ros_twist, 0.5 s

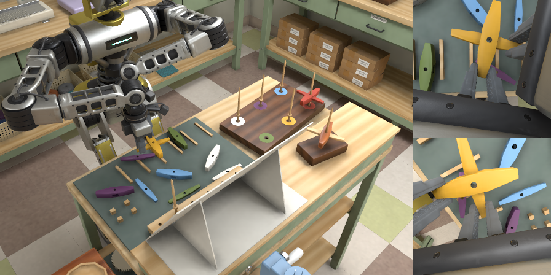R 390 -124 107, 1 0 -100, 99 -17 1, 14. L 344 -74 106, 42 -7 -90, -16 -99 0, 17. Base. Camera 1229 -530 964, -58 46 -67, 62 78 0

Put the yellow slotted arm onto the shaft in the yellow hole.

right_twist: {linear: {x: -0.001, y: -0.011, z: 0.013}, angular: {x: 0.00, y: 0.00, z: 0.00}}
right_gripper: {position: 0.027}
left_twist: {linear: {x: 0.000, y: 0.000, z: 0.000}, angular: {x: 0.00, y: 0.00, z: 0.00}}
left_gripper: {position: 0.000}
cmd_vel: {linear: {x: 0.000, y: 0.000}, angular: {z: 0.000}}
